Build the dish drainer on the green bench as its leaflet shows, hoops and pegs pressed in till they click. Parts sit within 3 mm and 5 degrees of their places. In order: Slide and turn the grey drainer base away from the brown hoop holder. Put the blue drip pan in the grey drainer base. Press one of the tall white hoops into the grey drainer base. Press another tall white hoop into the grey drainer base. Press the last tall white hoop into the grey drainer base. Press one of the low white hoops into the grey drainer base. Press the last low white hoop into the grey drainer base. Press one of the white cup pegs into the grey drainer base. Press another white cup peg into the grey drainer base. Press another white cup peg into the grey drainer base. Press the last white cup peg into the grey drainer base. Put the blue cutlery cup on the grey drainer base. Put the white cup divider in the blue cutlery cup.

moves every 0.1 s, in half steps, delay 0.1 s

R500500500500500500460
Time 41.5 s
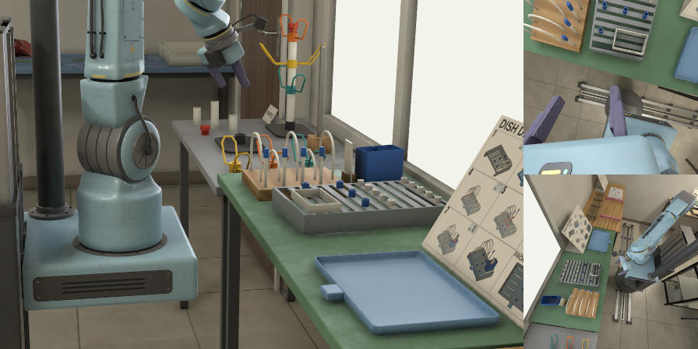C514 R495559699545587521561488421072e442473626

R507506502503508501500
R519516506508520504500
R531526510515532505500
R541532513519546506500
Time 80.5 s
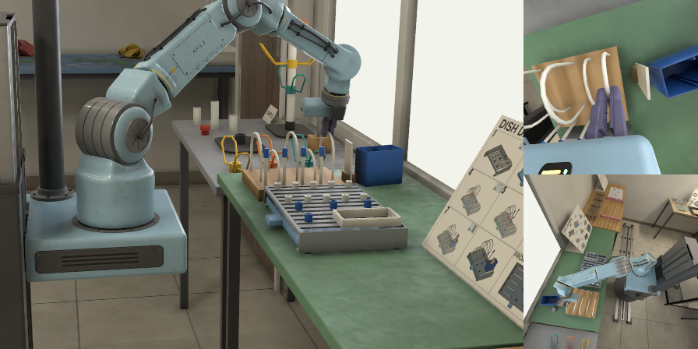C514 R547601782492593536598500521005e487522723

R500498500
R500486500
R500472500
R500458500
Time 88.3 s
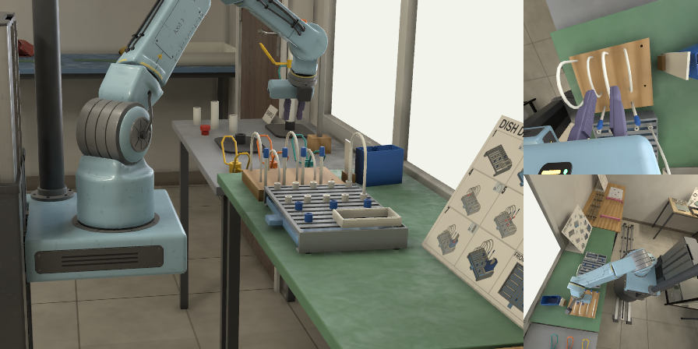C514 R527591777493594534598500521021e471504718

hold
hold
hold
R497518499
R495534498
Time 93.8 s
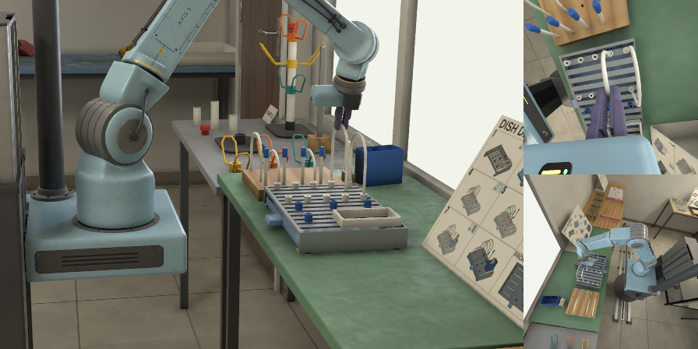C514 R548584720493594533598500519005e483494692

R500520500
R500522500
R500524500
R500520500
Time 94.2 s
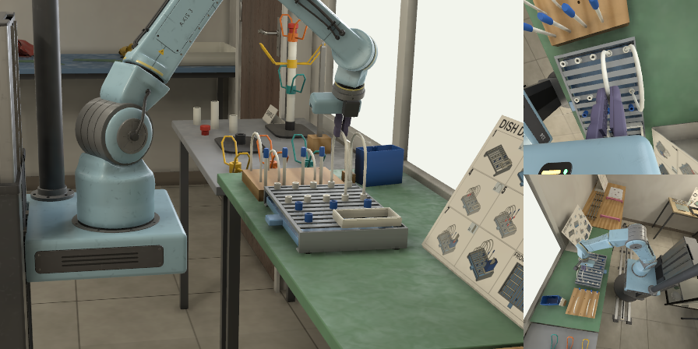C514 R548589720494594533598499518005e484495693

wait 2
R500508500
R500504500
R500500500
hold
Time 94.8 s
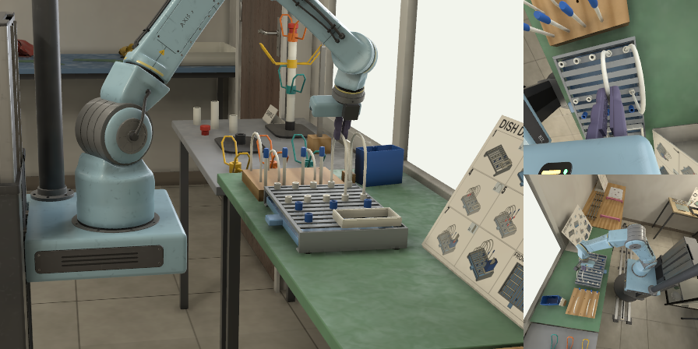C514 R548590720495594534598499518005e485496693

R500498500
hold
hold
R500502500
R500504500500500500515
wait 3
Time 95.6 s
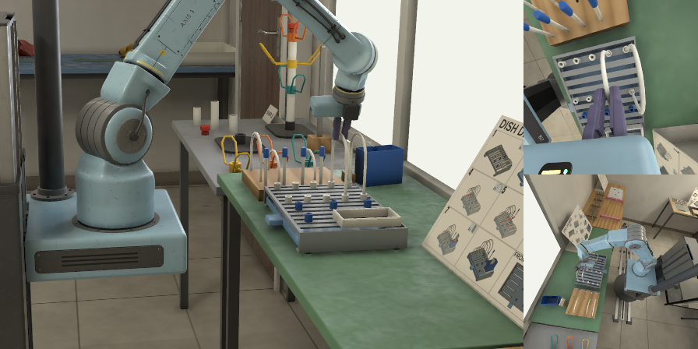C514 R548590720494594534598499518013e485496693

hold
R500498500
R504492500
R504474500
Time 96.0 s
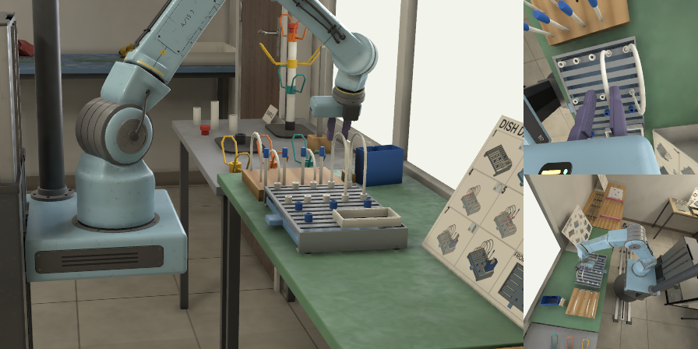C514 R548590720494594534598499518021e485496693

R499458503
R490452512
R477456525
R462470546498498501500
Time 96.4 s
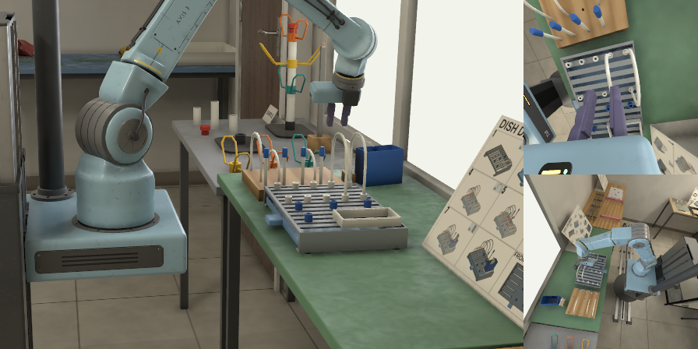C514 R547581722495594534598499518021e482493692

R444484563
R435498573
R432506576
R431510579500498500500
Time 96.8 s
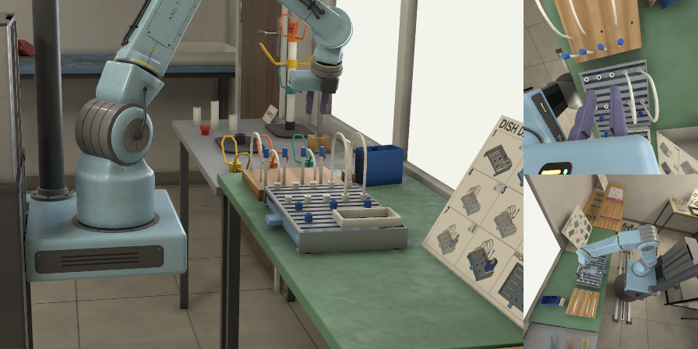C514 R535578736494594533598500519021e473490695

R431510579
R430512577
R430512577498498501500
R429514579
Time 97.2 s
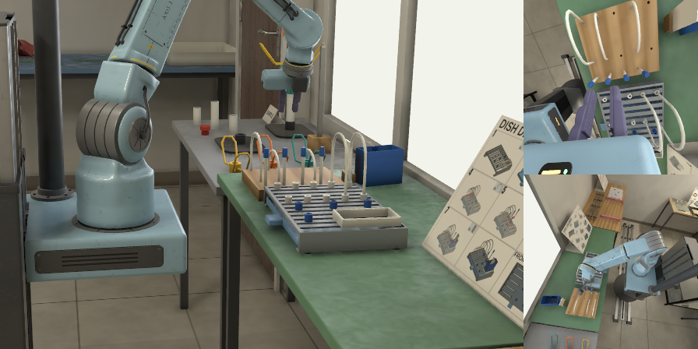C514 R521581753494594533598500520021e465490701

R432516576e461512540
R441528564
R455538551
R473542531
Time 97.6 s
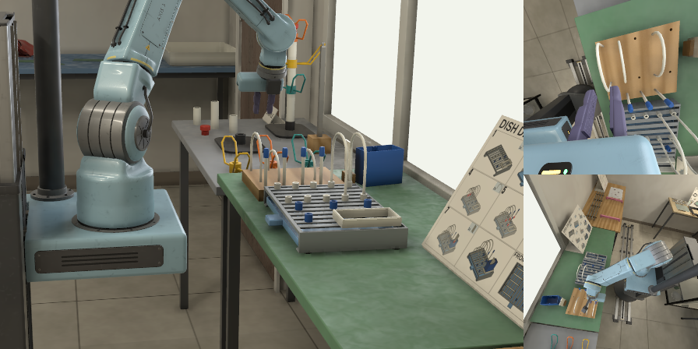C514 R507586769493595532598500520021e458492710

R487538516
R495522504
hold
hold
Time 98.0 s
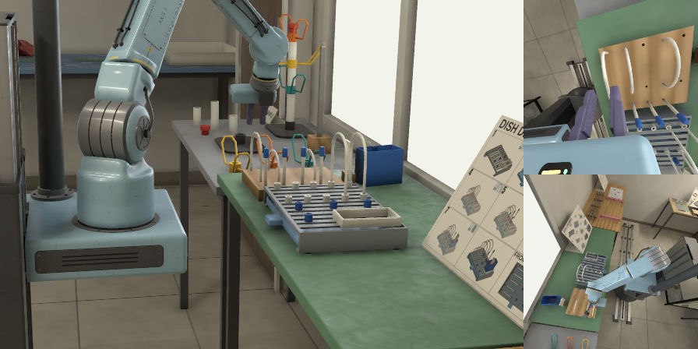C514 R505592772493595532598500520021e457496714

hold
R497520499
R496536500
R494540500
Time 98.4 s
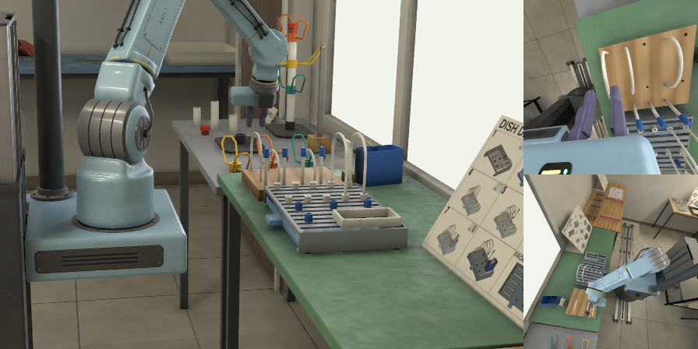C514 R504594772493594532598500520021e458496715

R493534498
R495520498
hold
R500500500
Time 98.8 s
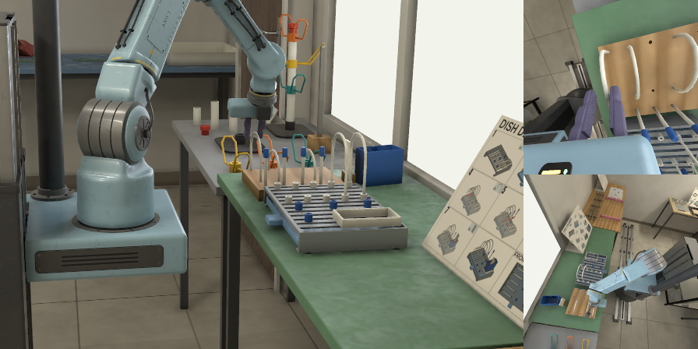C514 R503601772493595532598500520021e459499717

R500500500500498500479
hold
hold
hold
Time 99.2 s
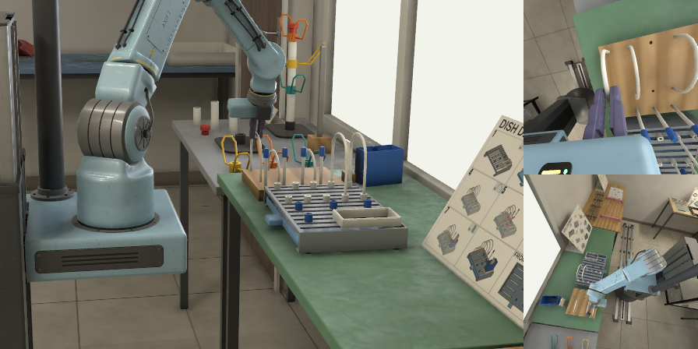C514 R503601772493595532598500521006e460499717

hold
hold
R503498501
R503486501
R500472500
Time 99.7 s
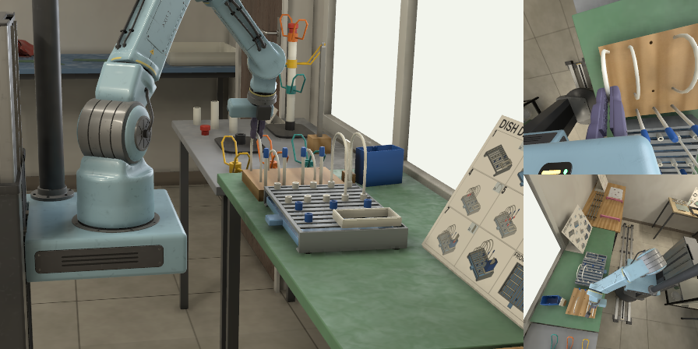C514 R503601772493595532598500521005e460499717

R497458499
R500454500
R500460500
R500470500
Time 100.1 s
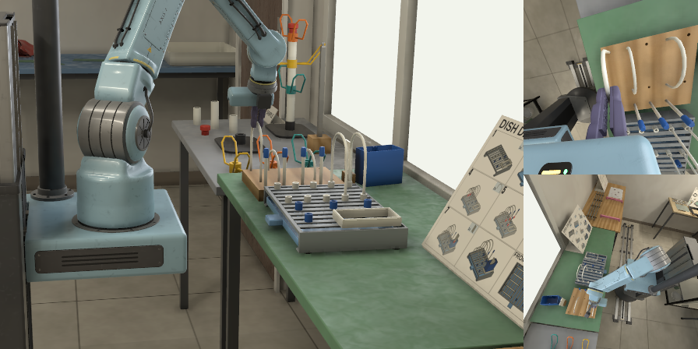C514 R503593772493594532598500521005e457495714

R500484500
hold
hold
hold
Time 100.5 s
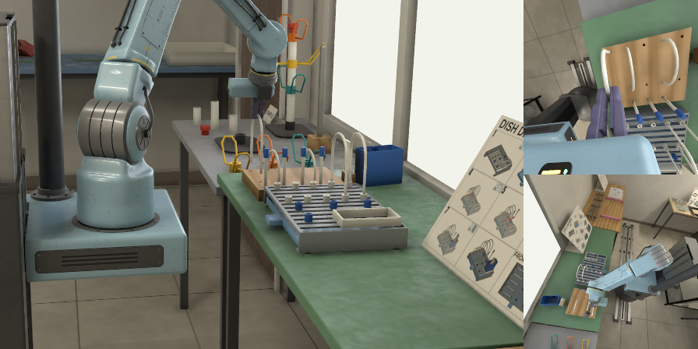C514 R503589772493595532598500521005e456494712

R500476500
R503450497
R509430488
R516422479497502499500
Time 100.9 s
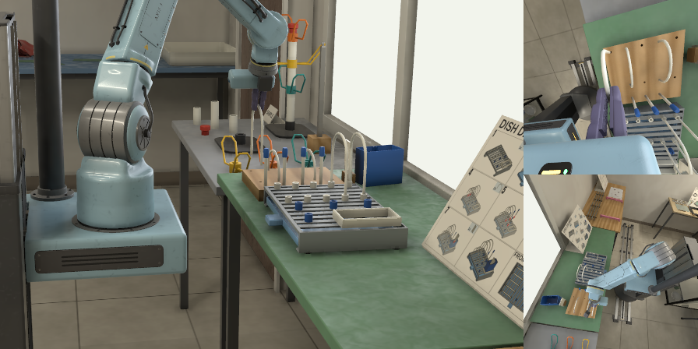C514 R503583771493594532598500521005e455492710

R527426462
R535438449
R546460434
R551476424
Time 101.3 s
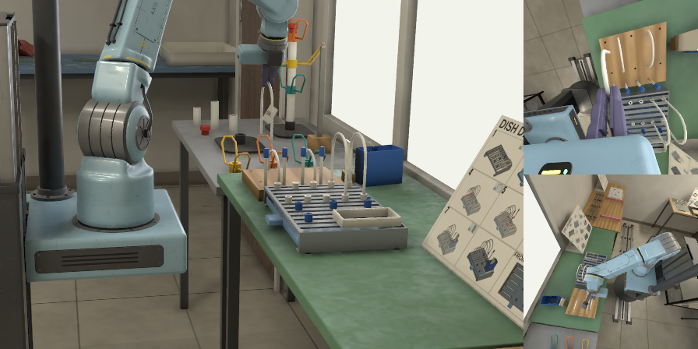C514 R510567762494595531598500520005e454487701

R556490415500502500500
R561500410
R562510409
R563518411
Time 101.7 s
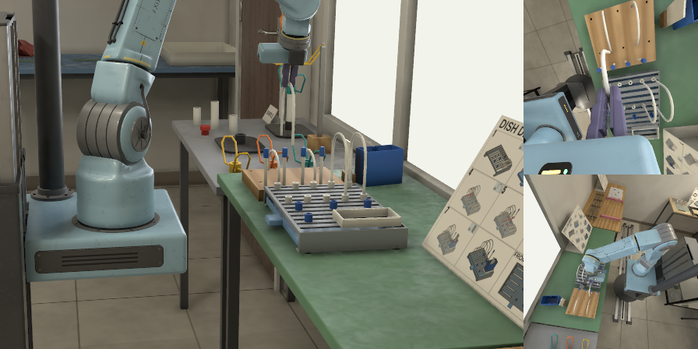C514 R520565745494595531598500520005e458484693

R559528412500502500500
R556538415
R547552431
R535562449e541522513
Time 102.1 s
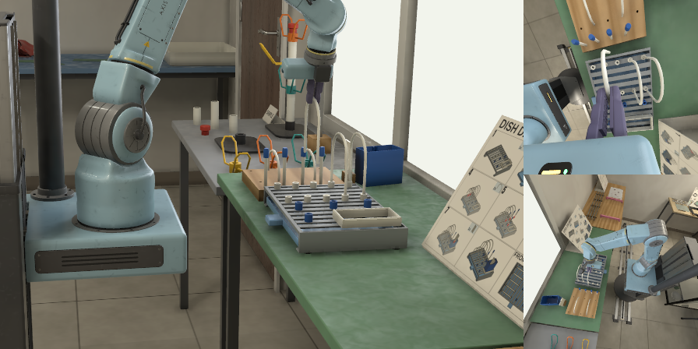C514 R534572724494595532598500519005e467485689

R519558472
R508546486
R504526494
hold
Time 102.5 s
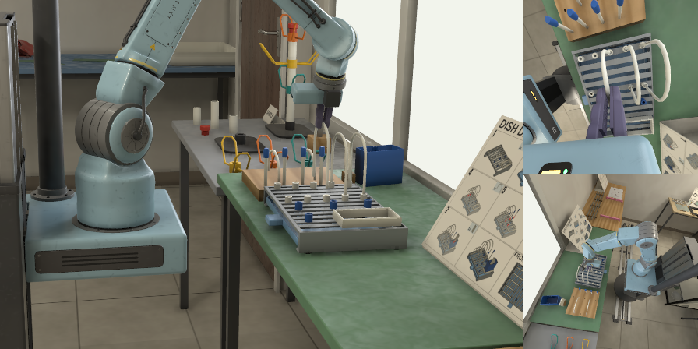C514 R538584718494595531598500519005e474489691

hold
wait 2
R498508501501502502500
R498518501
R500522500
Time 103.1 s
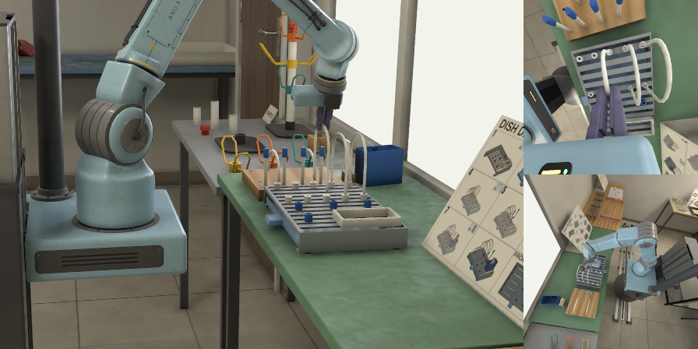C514 R538585718494595532598500518005e475489692

R500520500
R500522500
R500522500
R500514500
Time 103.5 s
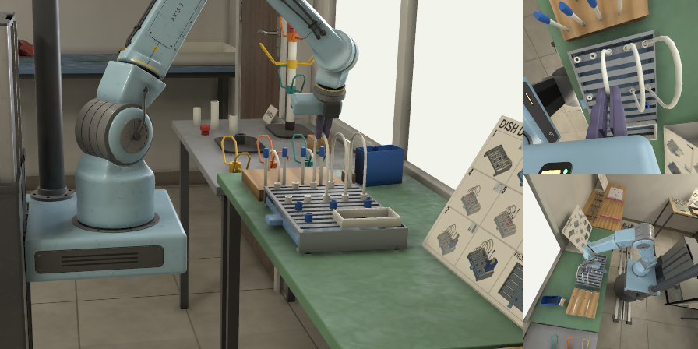C514 R538589718494595532598500518005e477491693

R498514501
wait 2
R498508501
R498504501
R498500501
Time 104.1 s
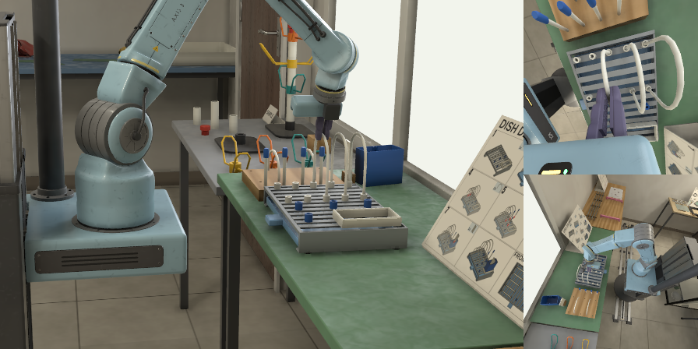C514 R538590718494594532598500518005e478491693

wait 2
R500502500
R500504500498500501515
hold
R498504501
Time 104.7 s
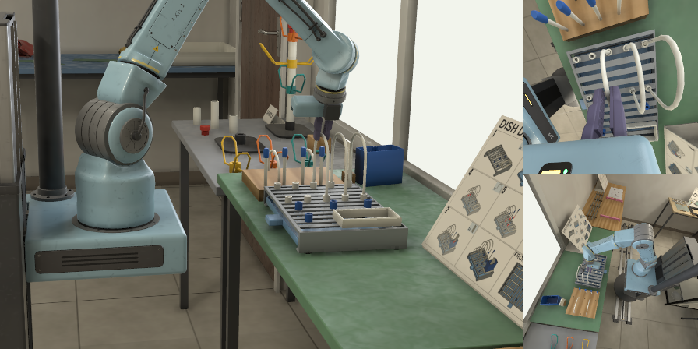C514 R538590718494595532598501518014e478491693

hold
R498500501
R501498502
R503492501
R504474500
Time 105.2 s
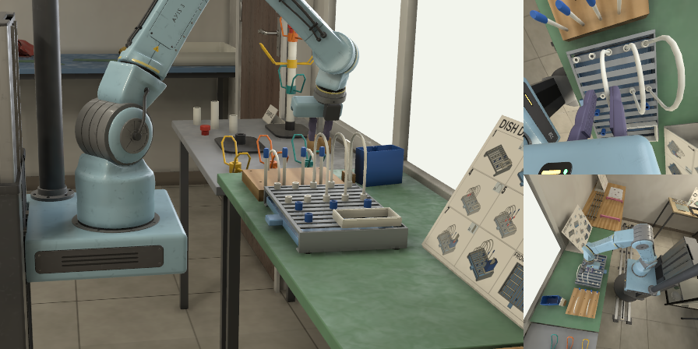C514 R538590718494595531598501518021e478492694

R503460503
R499456513
R498460529
R498472554503498501500
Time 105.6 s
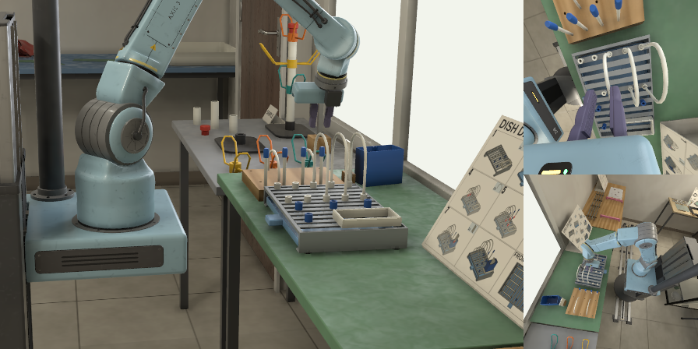C514 R538582720494595531598501518021e475489692

R500490575
R499506590
R495514598
R496518599502498499500
